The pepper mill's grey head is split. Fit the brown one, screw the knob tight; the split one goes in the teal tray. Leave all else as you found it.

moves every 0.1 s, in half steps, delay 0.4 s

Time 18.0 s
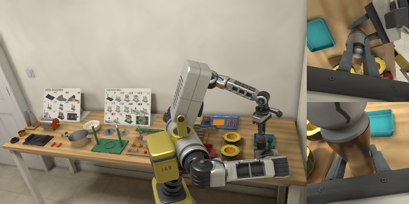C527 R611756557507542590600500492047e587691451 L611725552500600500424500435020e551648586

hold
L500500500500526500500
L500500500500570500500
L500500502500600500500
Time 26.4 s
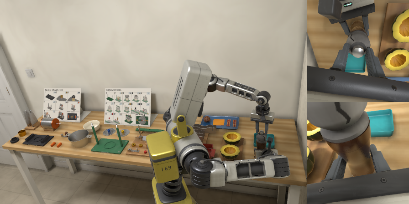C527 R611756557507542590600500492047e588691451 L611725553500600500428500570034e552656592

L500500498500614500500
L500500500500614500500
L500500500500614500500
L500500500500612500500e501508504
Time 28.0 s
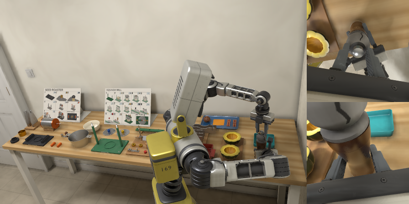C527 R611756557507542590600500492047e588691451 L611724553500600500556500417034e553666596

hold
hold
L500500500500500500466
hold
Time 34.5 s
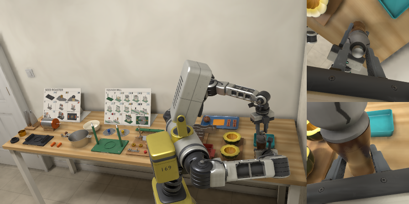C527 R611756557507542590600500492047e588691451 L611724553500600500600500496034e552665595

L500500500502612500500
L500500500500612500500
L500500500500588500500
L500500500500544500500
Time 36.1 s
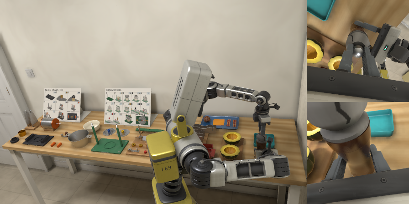C527 R611756557507542590600500492047e587691451 L611724552501600500504500400020e553668596

L500500500498388500500
L500500500498386500500e498488498
L500500500500386500500
L500500500500386500500
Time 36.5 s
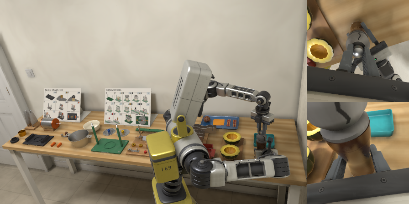C527 R611756557507542590600500492047e588691451 L611724552500600500574500433020e553666595

L500500500500388500500
L500500500500388500500e497486496
L500500500500386500500
L500500500500386500500
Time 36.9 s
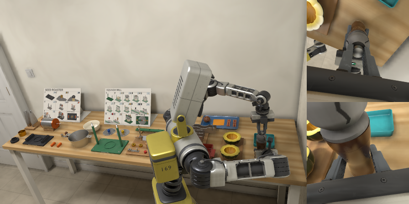C527 R611756557507542590600500492047e588691451 L611724552500600500600500510020e552664595

L500500500500386500500
L500500500500388500500e497482494
L500500500500388498500
L500500500500386500500
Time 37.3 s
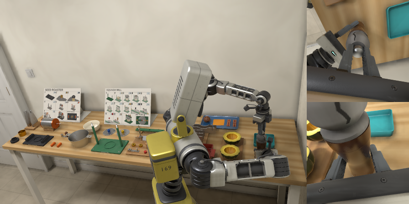C527 R611756557507542590600500492047e588691451 L611724552500600500559500580020e552661594

L500500500500386500500
L500500500500386500500
L500500500500386500500e496480491
L500500500500388500500
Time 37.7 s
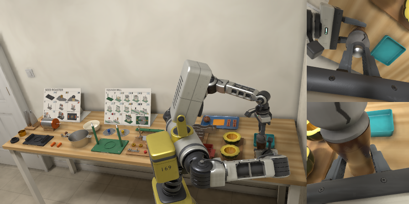C527 R611756557507543590600500492047e587691451 L611724552500600500481500598020e552658593

L500500500500388500500
L500500500500386500500
L500500500500386500500
L500500500500388500500
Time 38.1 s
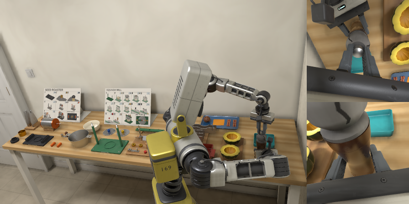C527 R611756557507543590600500492047e588691451 L611724552500600500414500551020e551654591

L500500500500394500500e497478484
L500500500500432500500
hold
hold
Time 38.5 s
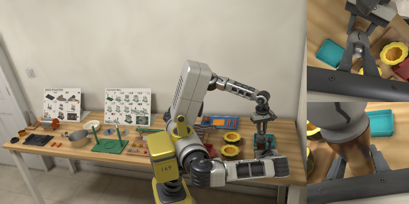C527 R611756557507542590600500492047e588691451 L611724552500600500404500470020e551651589

L500500500500500500500
hold
L500500500500500500514
hold
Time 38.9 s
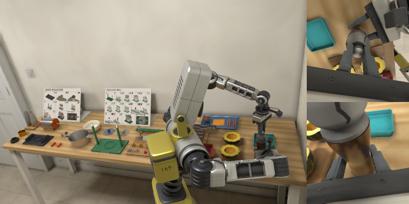C527 R611756557507542590600500492047e588691451 L611724552500600500424500435020e551649587

hold
hold
L500500500500508500500
L500500500500542500500
L500500502500580500500
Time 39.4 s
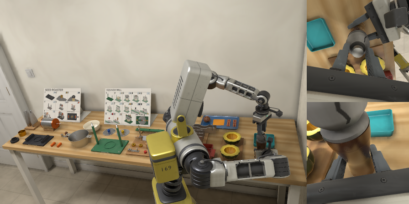C527 R611756557507542590600500492047e588691451 L611724552500600500424500435034e551649587

L500500502500598500500
L500500500500602500500
L500500500500602500500
L500500500500602500500
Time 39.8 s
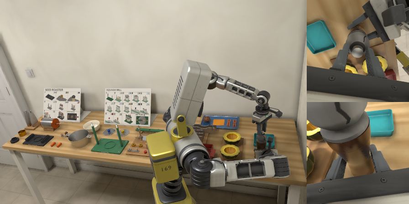C527 R611756557507542590600500492047e588691451 L611724552500600500412500453034e551651589

L500500500500602500500
L500502500500602500500e501510506
L500500500500602498500
L500500498500602498500
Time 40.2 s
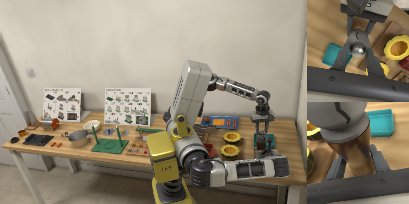C527 R611756557507543590600500492047e588691451 L611724553500600500403500525034e551655591

L500500500502602500500
L500500500502602500500
L500500500500602500500
L500500500500602500500
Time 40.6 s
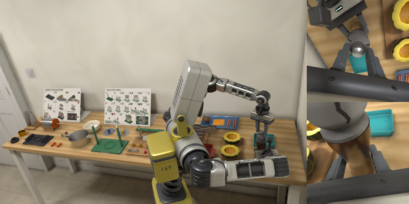C527 R611756557507542590600500492047e587691451 L611724552501600500447501585034e552657593

L500500500500602500500e502508502
L500500500500602500500
L500500500500602500500
L500500500500602500500
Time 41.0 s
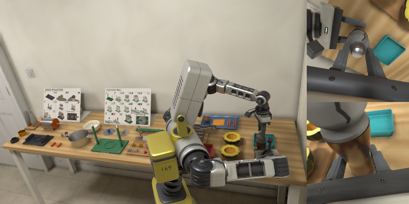C527 R611756557507543590600500492047e587691451 L611724552501600500520500598034e552661594

L500500500500602500500
L500500500500596500500
L500500500502560500500
L500500500502522500500
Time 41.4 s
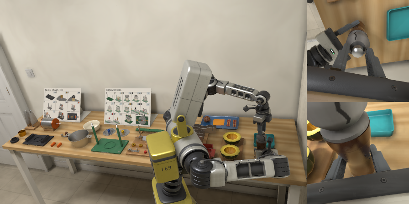C527 R611756557507543590600500492047e588691451 L611724552501600500582500558034e552663595

hold
hold
L500500500500500500466
hold
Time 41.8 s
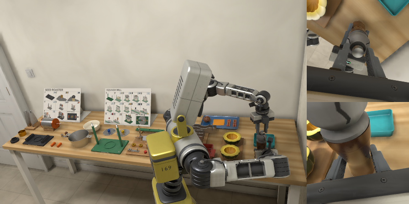C527 R611756557507542590600500492047e588691451 L611724553501600500600499507034e552665595

hold
hold
L500500500500492500500
L500500500498454500500e501490496
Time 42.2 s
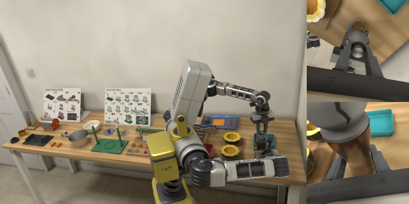C527 R611756557507542590600500492047e588691451 L611724552501600500600499506021e552665595

L500500500498414500500
L500500500500394500500
L500500500500390500500
L500500500500388500500
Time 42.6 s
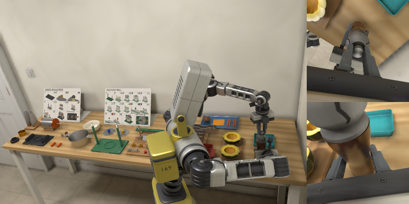C527 R611756557507542590600500492047e587691451 L611724553500600500598499520021e552664595

L500500500500388500500e497484494
L500500500500390500500
L500500500500390498500
L500500500500390498500
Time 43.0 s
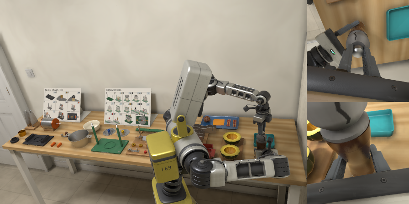C527 R611756557507542590600500492047e588691451 L611724552500600500554500584021e552662594

L500500500500390500500e495482495
L502500500500388500500
L500500500500388500500
L500500500500390498500
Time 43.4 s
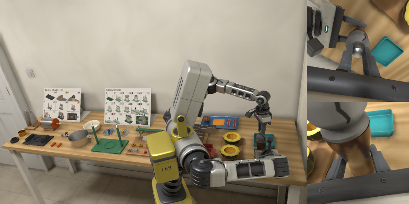C527 R611756557507543590600500492047e588691451 L611724552500600500476500597020e552659593

L500500500500390498500
L500500500500390500500e498480488
L502500500500390500500
L500500500500388500500
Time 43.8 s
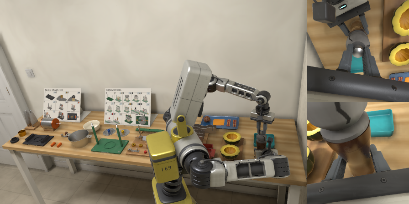C527 R611756557507542590600500492047e588691451 L611724552500600500413500549020e551655591

L500500500500396498500
L500496500500434500500
L500494500
L500494500
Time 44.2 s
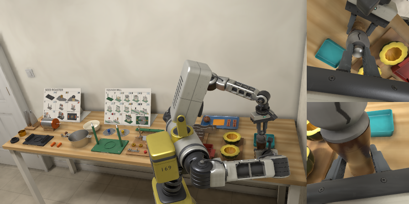C527 R611756557507542590600500492047e588691451 L611724552500600500405500469020e551651589

hold
hold
hold
L500482500
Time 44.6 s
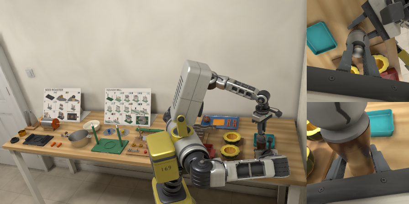C527 R611756557507542590600500492047e588691451 L611723552500600500418500443020e551650588

L498466502500504500500
L495462517500528500500
L490472533500554500500
L486486543500566500500
L484502546500568500500
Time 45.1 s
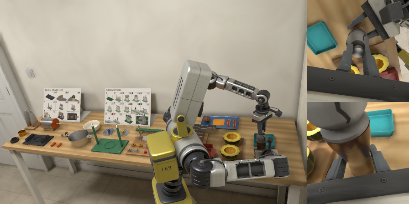C527 R611756557507542590600500492047e588691451 L611721552500600500417500444020e550648588

L484520544500570500500
L486530542500570500500e484518532
L489536537502570500500
L490540531502568500500
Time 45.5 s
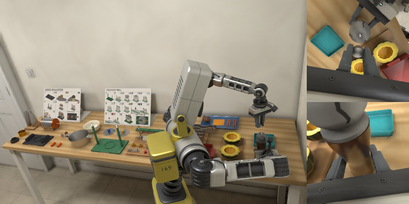C527 R611756557507542590600500492047e588691451 L608716560500600500402500479020e545650595

L490546524500568500500
L494548522500568500500
L496550519500570500500
L495550515500570500500
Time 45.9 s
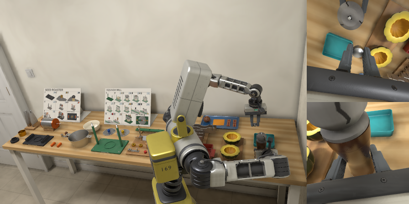C527 R611756557507542590600500492047e588691451 L606722568501600500405500530020e543654602

L494550513500568500500
L496550511500568500500
L498552509500570500500e503524506
L498552509500570498500e505522503
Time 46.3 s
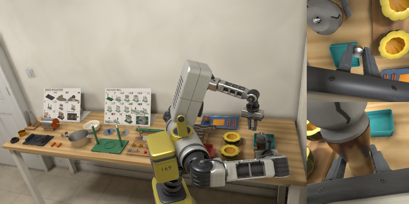C527 R611756557507542590600500492047e588691451 L604733573500600500432500573020e542661606

L498552509500568498500
L497552507500568500500
L499552504500570500500
L500552502500570500500
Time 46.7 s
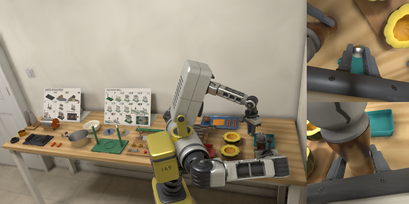C527 R611756557507542590600500492047e587691451 L604744575500600500477500597020e543667607

L500552502500568500500
L498552500500566500500
L498552500500550498500
L500548500500530498500
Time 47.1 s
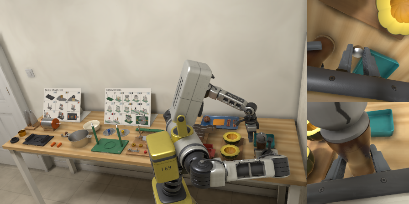C527 R611756557507542590600500492047e588691451 L603756576500600500527500596020e544674607

L500538500
L500528500500504500500
L500514500
L500504500
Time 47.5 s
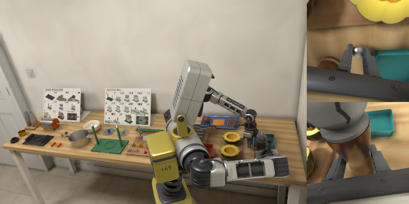C527 R611756557507543590600500492047e588691451 L603767576500600499564500577020e546680606

hold
hold
L500502500500500502524
hold
